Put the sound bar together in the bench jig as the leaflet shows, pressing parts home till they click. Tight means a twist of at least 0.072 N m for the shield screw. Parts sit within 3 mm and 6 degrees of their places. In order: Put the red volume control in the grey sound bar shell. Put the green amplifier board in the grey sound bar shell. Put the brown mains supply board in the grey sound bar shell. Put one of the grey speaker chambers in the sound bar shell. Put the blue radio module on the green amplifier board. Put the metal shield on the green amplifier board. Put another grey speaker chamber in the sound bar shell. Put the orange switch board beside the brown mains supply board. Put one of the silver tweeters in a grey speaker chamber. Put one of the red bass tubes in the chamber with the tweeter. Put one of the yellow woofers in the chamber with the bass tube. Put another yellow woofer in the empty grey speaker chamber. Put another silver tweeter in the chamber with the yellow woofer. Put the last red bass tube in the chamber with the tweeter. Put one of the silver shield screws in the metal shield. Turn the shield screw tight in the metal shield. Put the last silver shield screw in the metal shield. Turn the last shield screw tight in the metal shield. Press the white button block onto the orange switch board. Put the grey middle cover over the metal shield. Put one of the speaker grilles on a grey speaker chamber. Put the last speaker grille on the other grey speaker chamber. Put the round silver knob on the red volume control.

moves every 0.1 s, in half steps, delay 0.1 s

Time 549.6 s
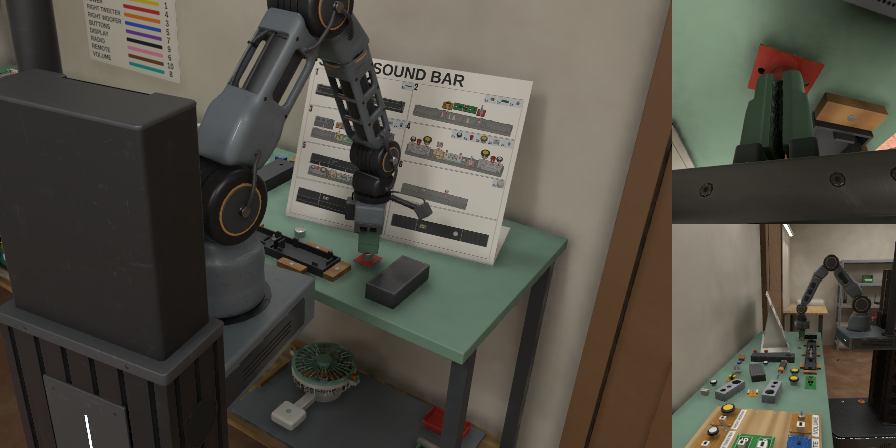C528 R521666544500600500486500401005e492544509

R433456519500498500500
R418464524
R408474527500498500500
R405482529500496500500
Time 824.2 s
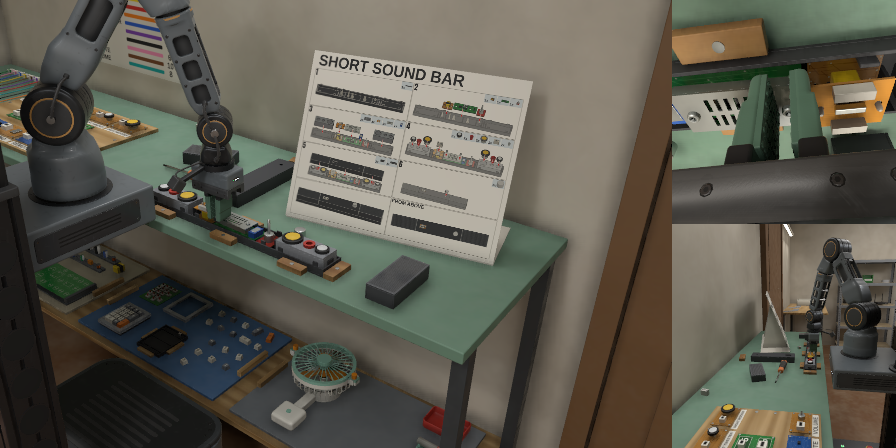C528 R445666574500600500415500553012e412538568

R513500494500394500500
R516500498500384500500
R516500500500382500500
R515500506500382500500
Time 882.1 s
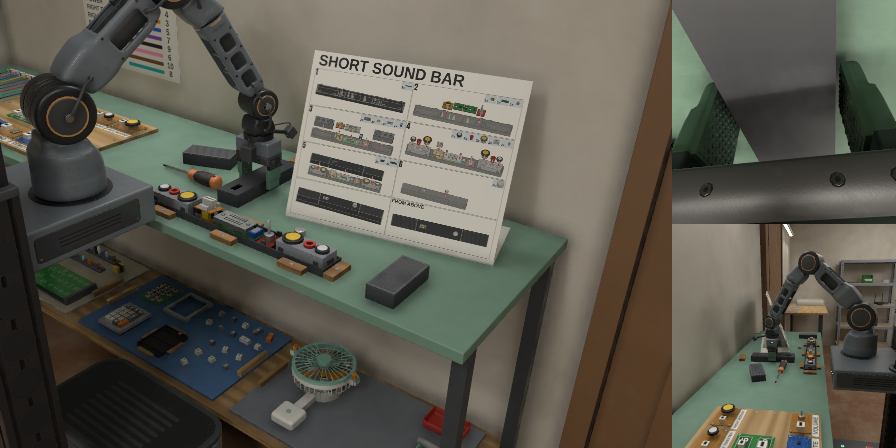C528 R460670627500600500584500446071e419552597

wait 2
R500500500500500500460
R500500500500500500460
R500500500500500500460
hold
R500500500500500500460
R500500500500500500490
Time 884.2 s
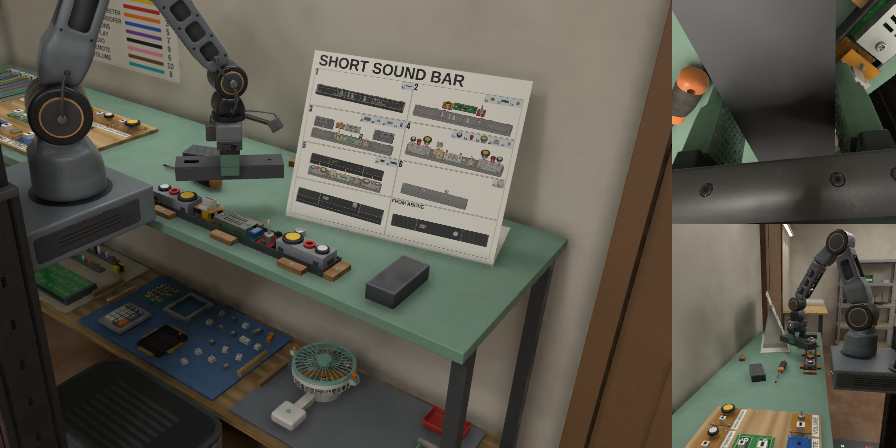C528 R447649595500600501510501401059e399533573

R498506392500566500500
R503512398500562500500
R508514410497554500500
R508512430497542500500
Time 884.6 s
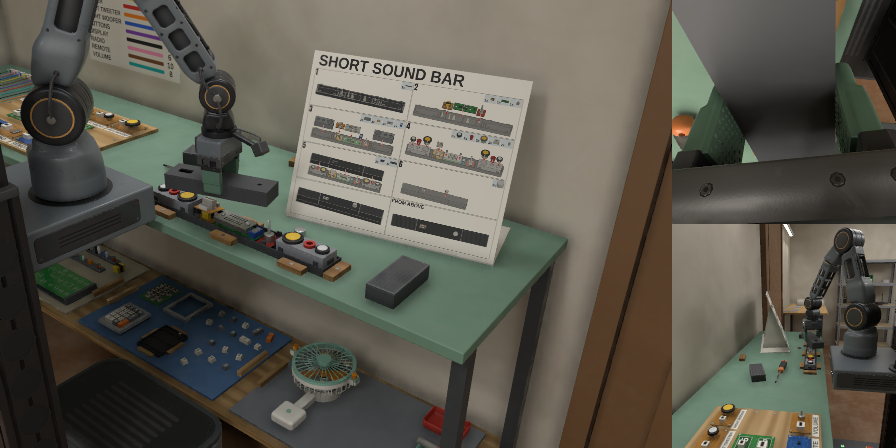C528 R447649573500600502463501407059e397531566

R507508454497528500500
R504506473498516501500
R503502488500506500500
R502500496
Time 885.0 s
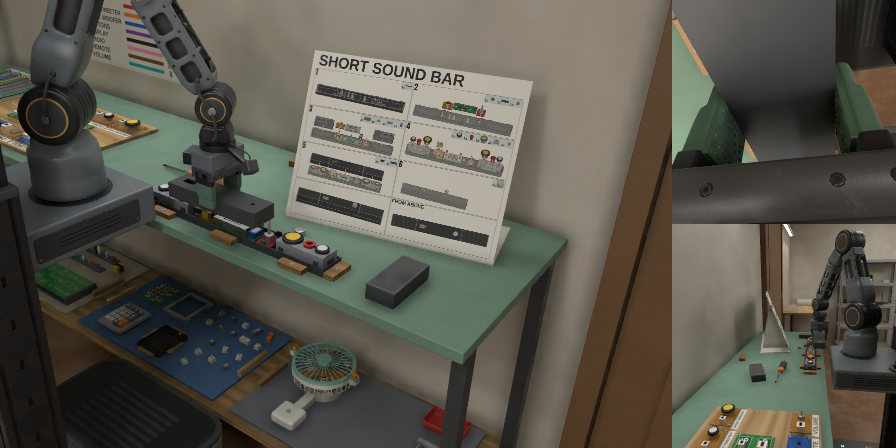C528 R448651562500600500443500418059e399532562

hold
hold
R504502505
R509502511
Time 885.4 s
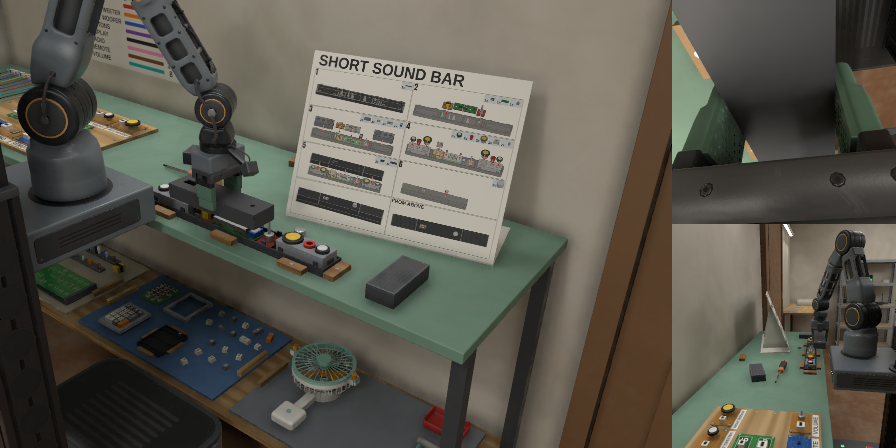C528 R448652562500600500442500419059e399532562

R516504520
R521508527
R524510530
R522508528
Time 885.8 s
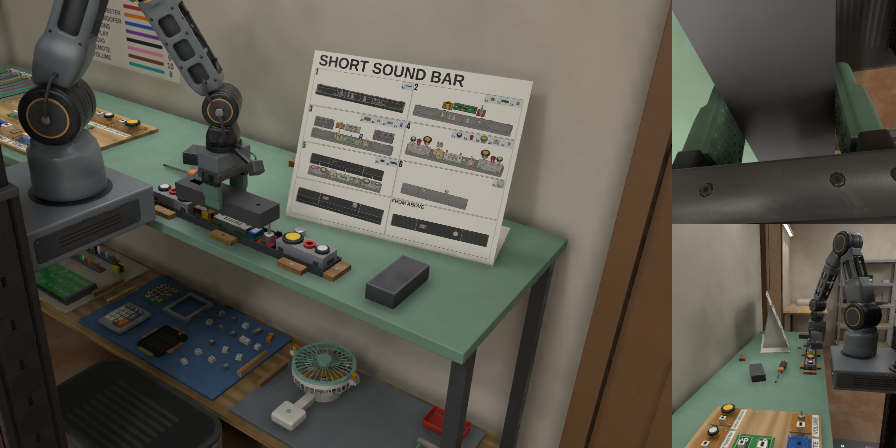C528 R451653565500600500442500419059e402533564

R516510523
R511510514
R505514506
R501516502
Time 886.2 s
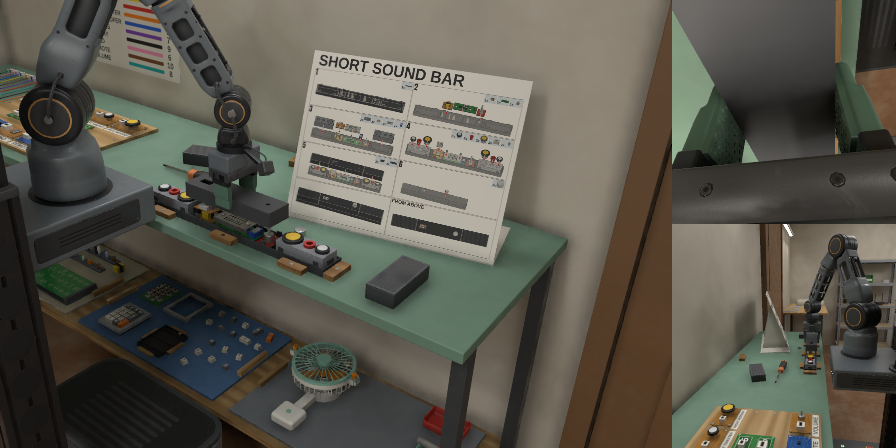C528 R455655570500600500442500419059e407535566

R500518500
R500518500
R499520498
R500520500
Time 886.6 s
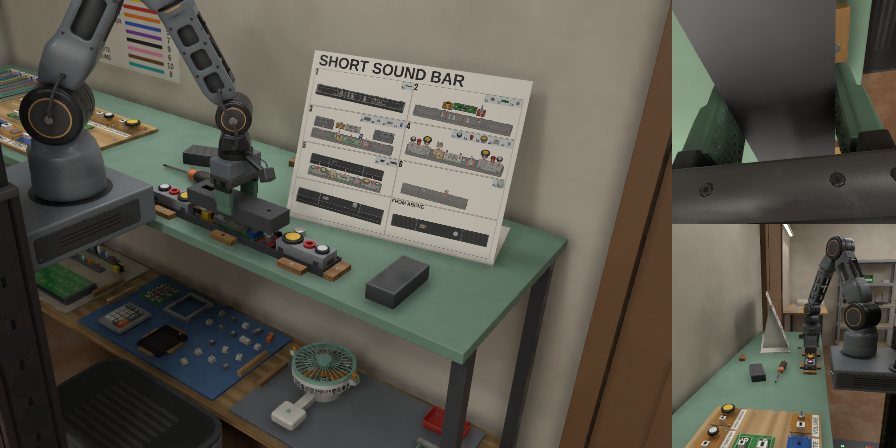C528 R455659571500600500442500419059e410537566

R500518500
R500514500
R500510500
R500506500
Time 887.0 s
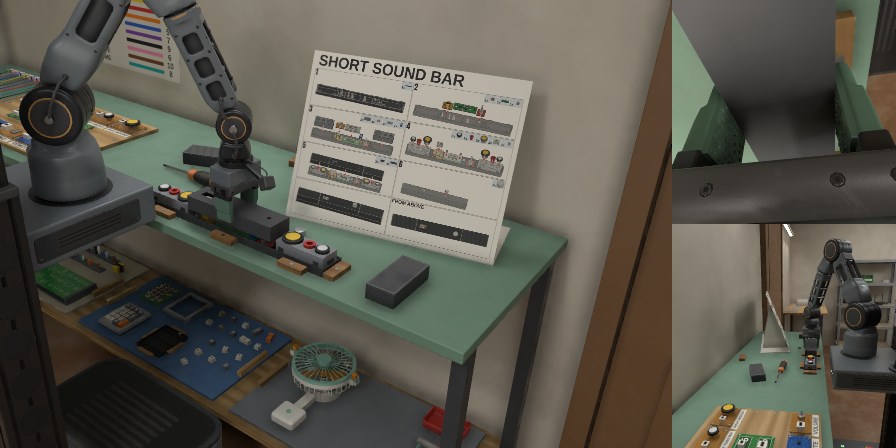C528 R455663570500600500442500419059e414539566

hold
hold
hold
R500500500498500501500
R500500500497500502500
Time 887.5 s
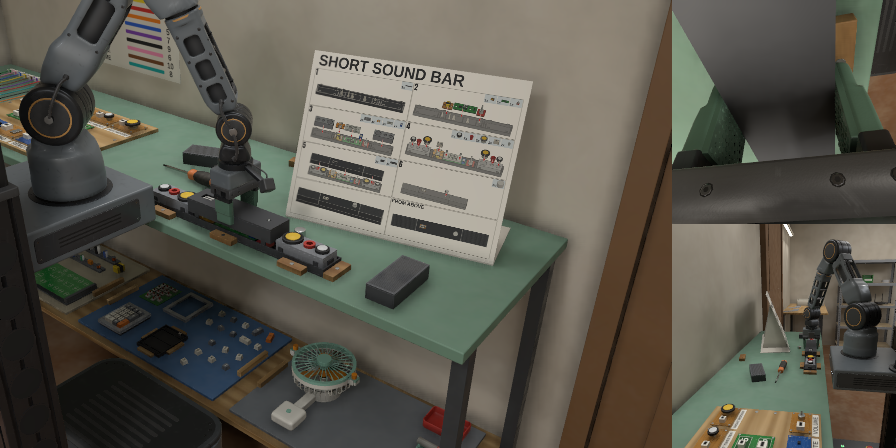C528 R455664570500600500442500419059e414539566

R501498502495500504500
R501498502494500505500
R500500500
R500502500497500502500
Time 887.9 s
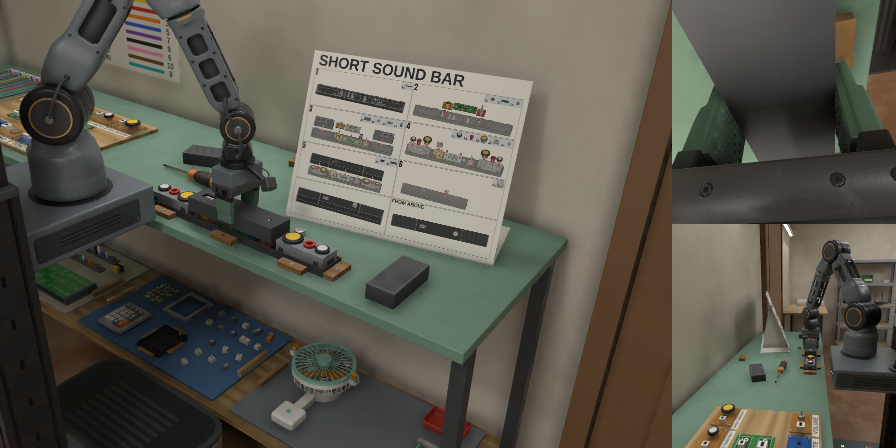C528 R455664571498600497442496419059e415540567

R500504500
R500506500
R500506500
R500504500
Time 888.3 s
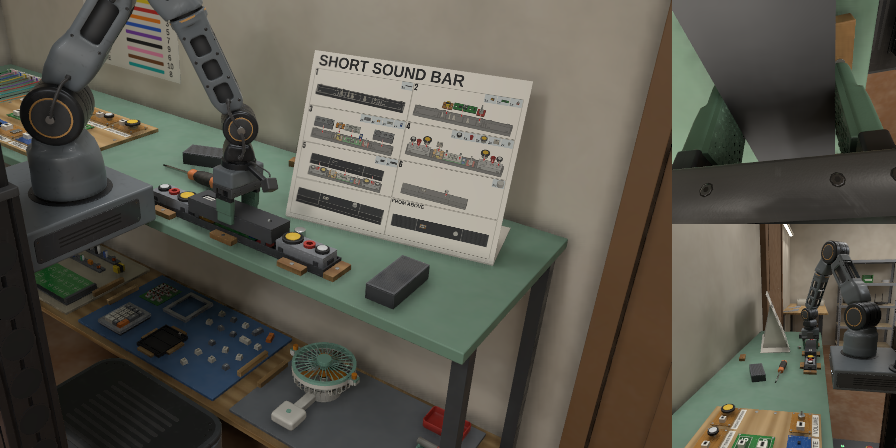C528 R455664571496600496442494419059e416541568

hold
hold
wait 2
R499502498500500500500
R499502498503500498500
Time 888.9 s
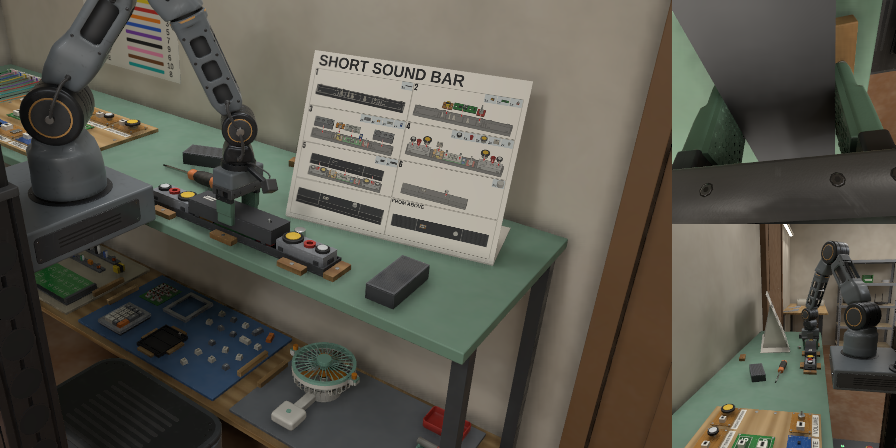C528 R455665571497600497442496419059e416541567

R499502498505500496500
R499504498503500498500
R499504498503500498500
R500504500
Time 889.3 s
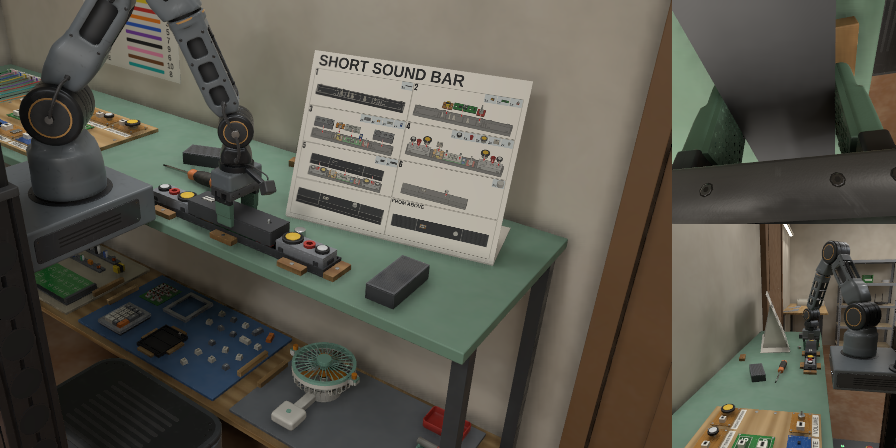C528 R455665571499600499442499419059e416540567

R500504500
hold
R500504500
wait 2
R500506500
R500510500
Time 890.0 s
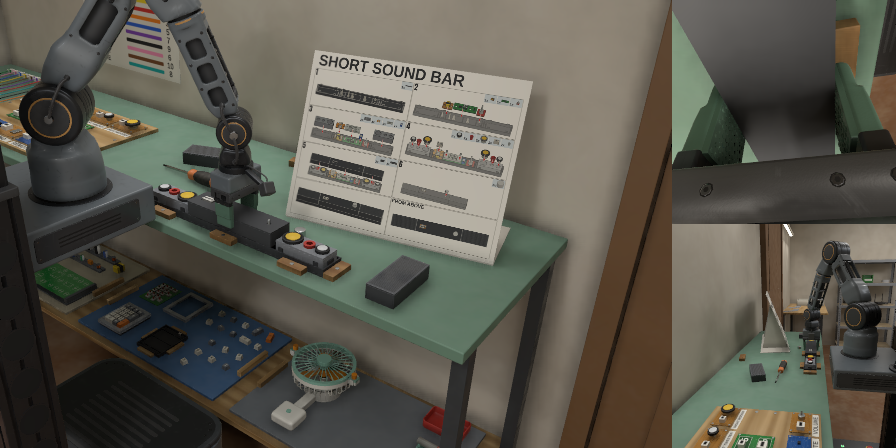C528 R455666570500600500442500418059e416540566

R500514500
R500520500
R500524500
R500528500
hold
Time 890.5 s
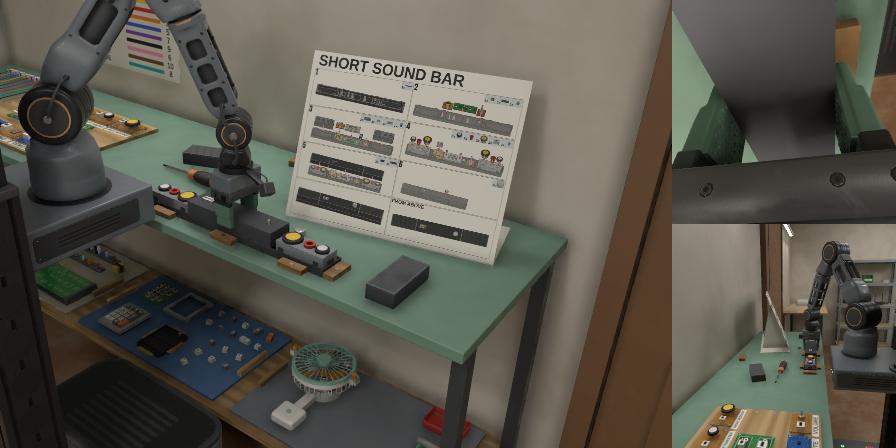C528 R455666571500600500442500418059e417541566

hold
R500522500
R500516500
R500508500
R500500500
R500496500
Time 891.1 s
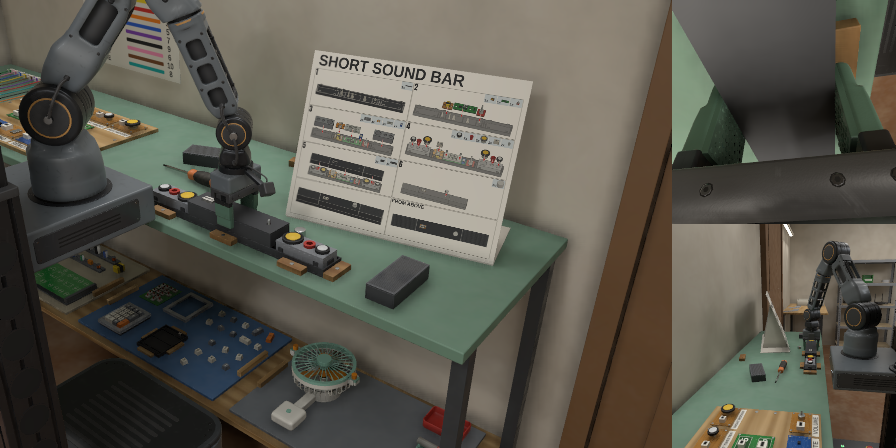C528 R455666570500600500442500418059e416541566

R500494500
hold
hold
hold
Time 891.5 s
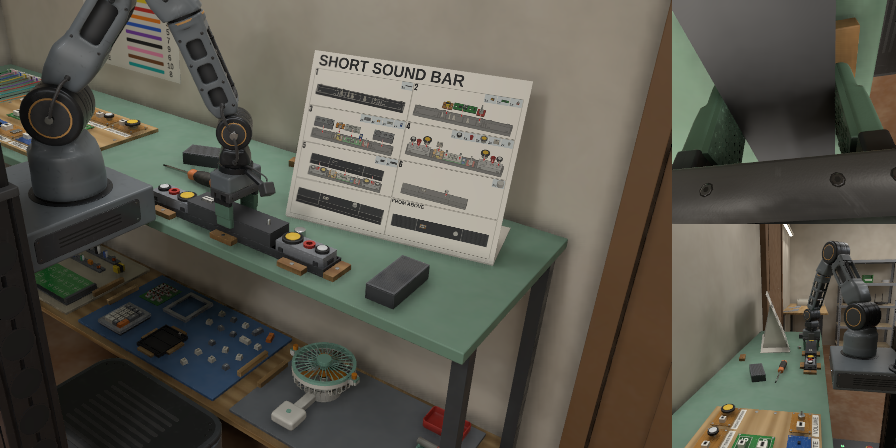C528 R455666570500600500442500418059e416541566

hold
R500496500
R500498500
R500500500
R500500500
R500502500500500500511
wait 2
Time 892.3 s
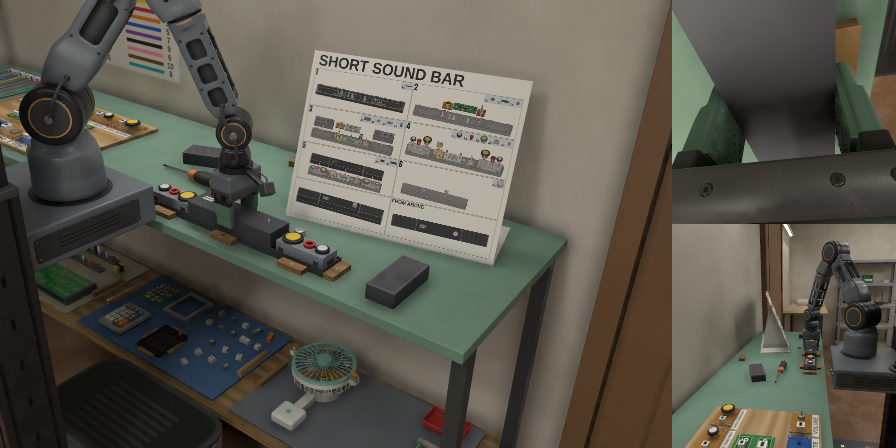C528 R455666571500600500442500418059e416541566

hold
hold
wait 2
R500496500
R500488500
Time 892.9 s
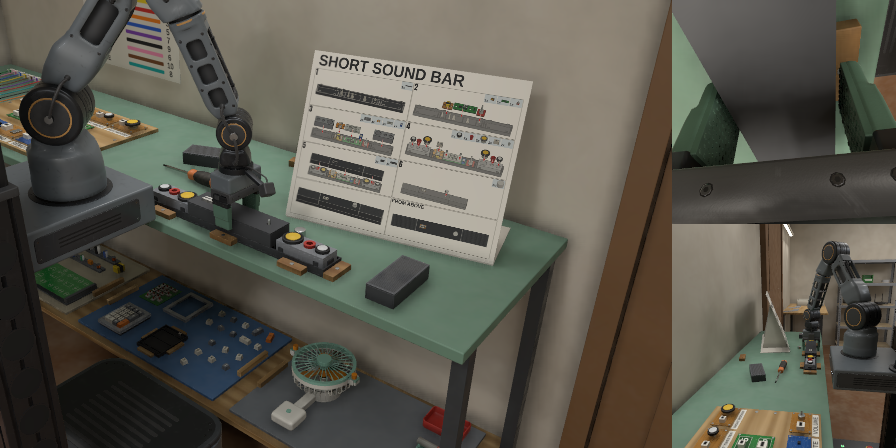C528 R455666571500600500442500418070e416541566

R500480500
R500472500
R500468500
R500470500
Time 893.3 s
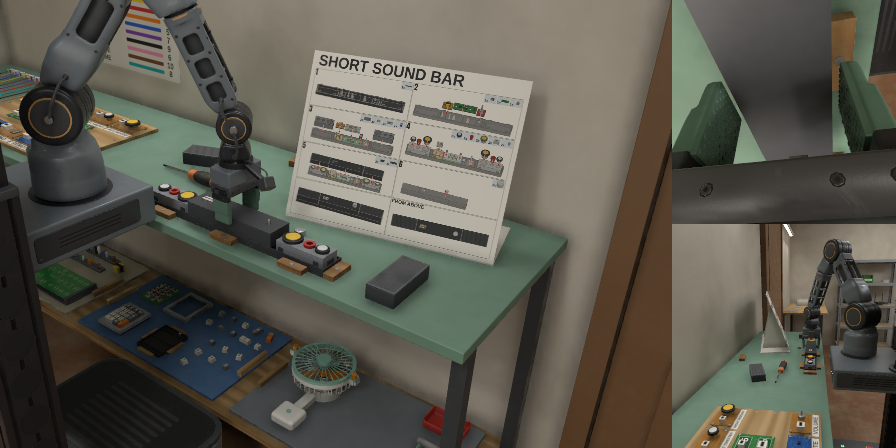C528 R455663571500600500442500418070e413539566

R500478500
R500486500
R500492500
hold
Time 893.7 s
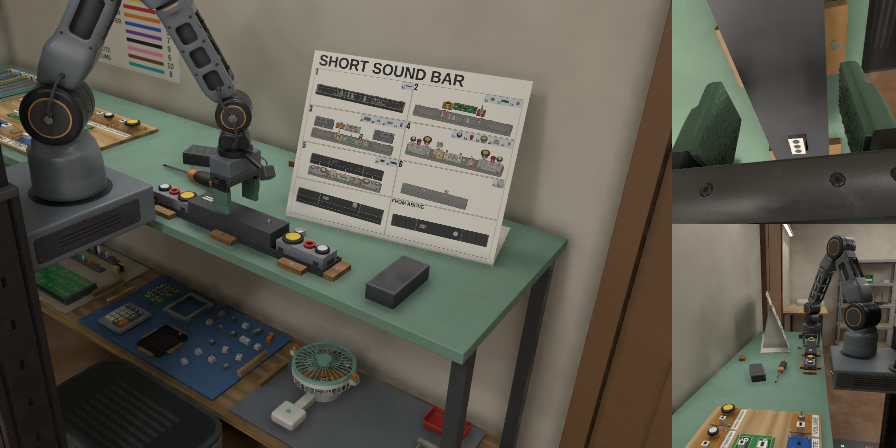C528 R455657571500600500442500418070e408536566

R500500500
hold
R502500499500502500500
R509498493501506502500
R519496485502512503500
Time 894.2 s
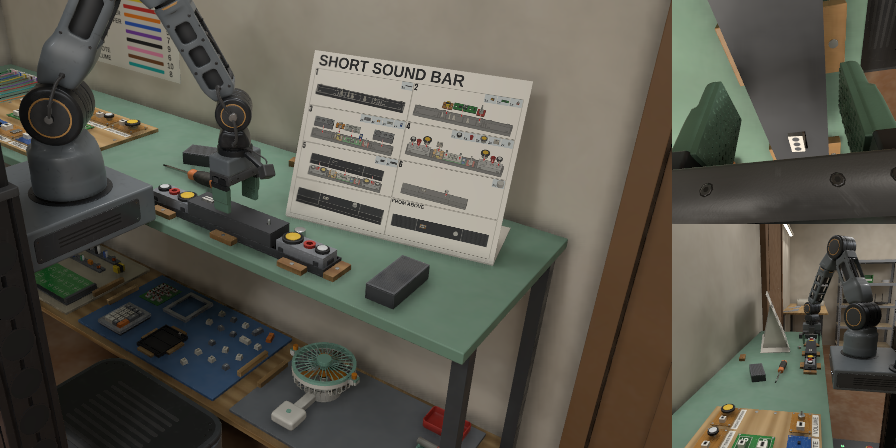C528 R455657571500600500442500419070e408536566

R537494473505522506500
R553494461507534509500
R570496447510544510500
R581498441513550510500
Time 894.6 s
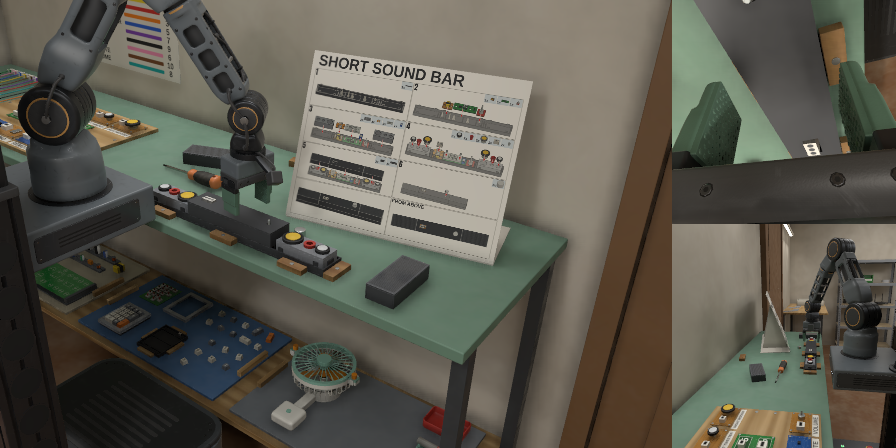C528 R462655565496600504429500429070e413538562

R587500439515552509500
R588502438515552509500
R588502438515552506500
R588502438515552503500
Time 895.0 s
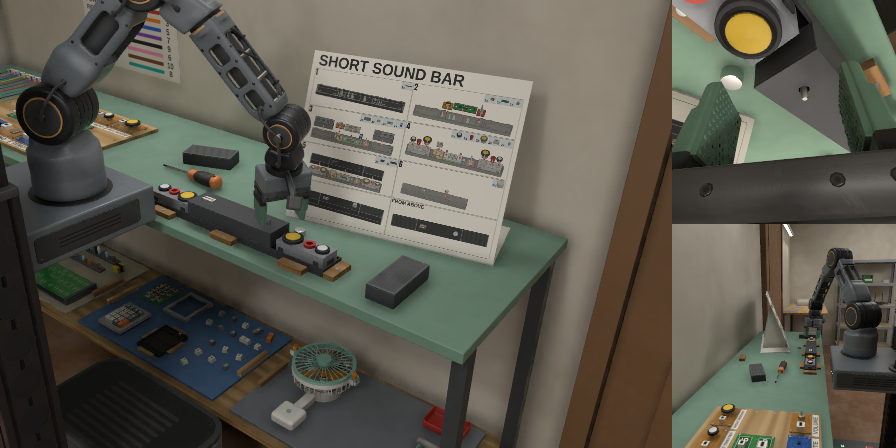C528 R481655552492598517408500461070e424547553

R588502438517554502500
R590504439517554502500
R591504438517552499500
R594504438518552496500
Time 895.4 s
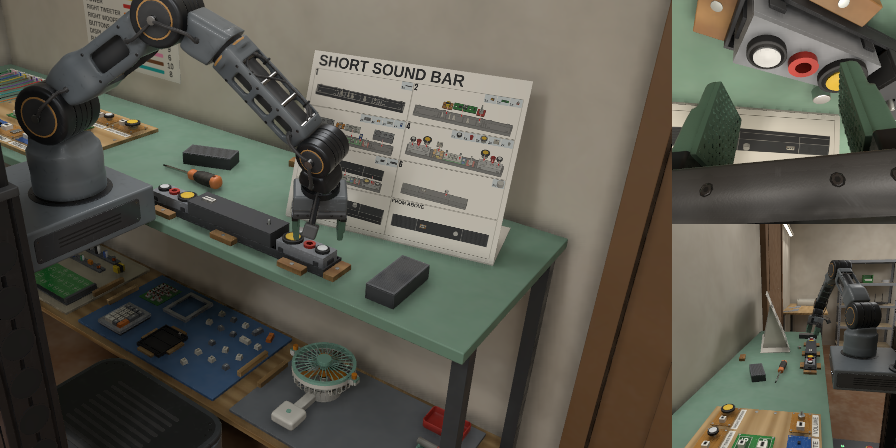C528 R500656539499595531400499500070e434560543

R593506437516554495500
R590508439515552493500
R582508445512546493500
R571508454509540493500
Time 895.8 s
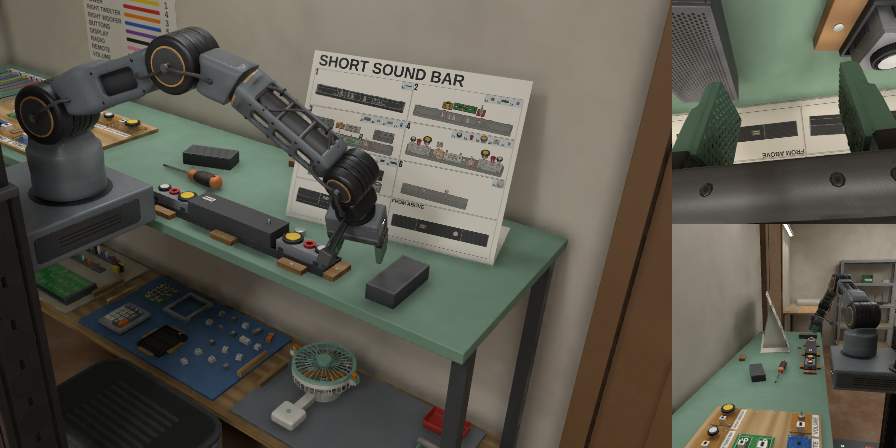C528 R519657525516590541407499537070e440577534

R551508467508528494500
R532506480503518495500
R515504490
hold
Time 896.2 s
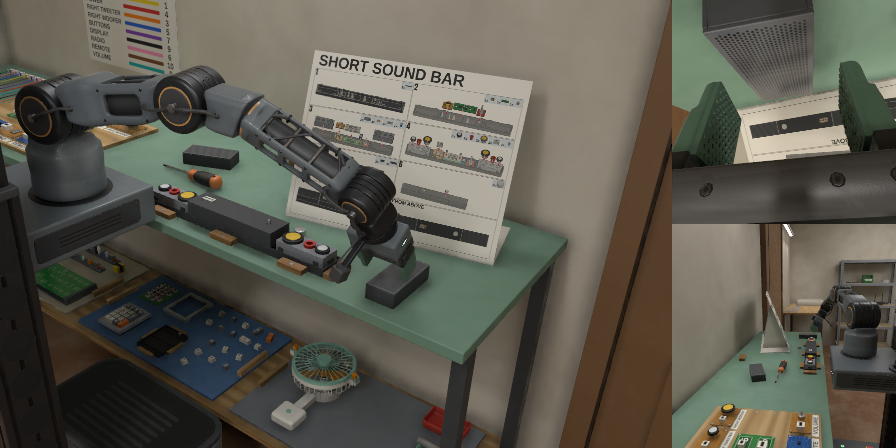C528 R531659517528587541418499557070e443590530

hold
hold
R504502505
R506506508
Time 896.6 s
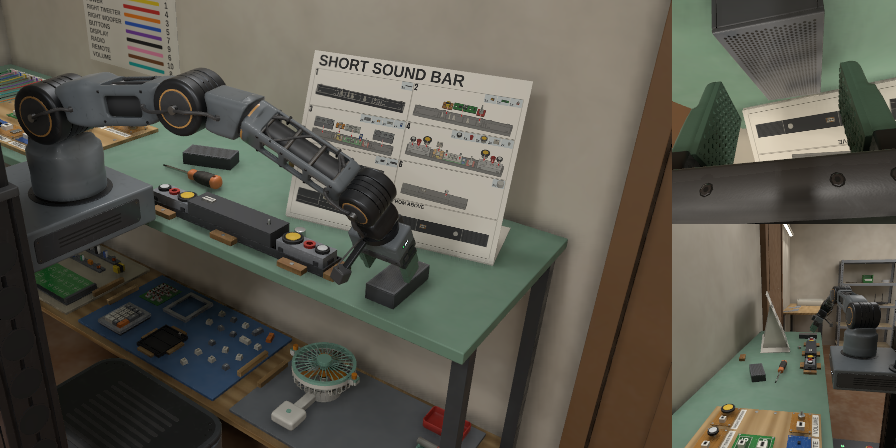C528 R531659517529587541418500558070e443590530

R507514509
R507518509
R506524511
R506528511
